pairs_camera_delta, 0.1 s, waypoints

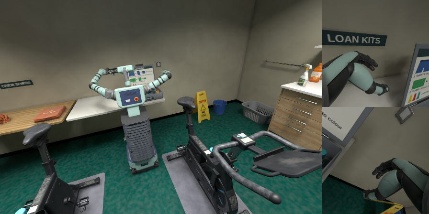R 52 -411 2162, 8 82 57, -2 -57 82, 44, tips 13 11 105, 18 67 105, 3 67 105. L -708 -495 2034, 80 32 51, 33 47 -82, 50, tips 13 -8 104, 18 -71 105, 3 -70 105. Base. Camera 822, -8 -89 -46

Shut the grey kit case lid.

R: position x=+32 y=-5 z=-9 rotation rx=+0.1 ry=+3.0 rz=+1.1 grip=+1 thumb thumb_x=+0 thumb_y=-1 thumb_z=+0 index index_x=+0 index_y=+0 index_z=+0 middle middle_x=+0 middle_y=+0 middle_z=+0 | L: position x=+30 y=-24 z=+21 rotation rx=-0.3 ry=+1.7 rz=-12.0 grip=+1 thumb thumb_x=+0 thumb_y=+0 thumb_z=+0 | base forward=+0 left=+0 turn_left=+0.0
